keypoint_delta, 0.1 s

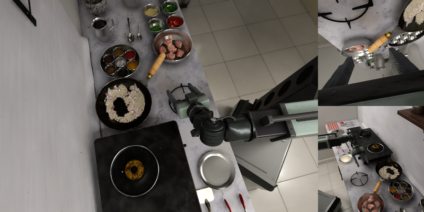R 77 670 305, -28 57 77, -94 -1 -33, 80. Camera 1665, -1 94 34, 100 1 0

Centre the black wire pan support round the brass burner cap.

R522501526515502497511502510
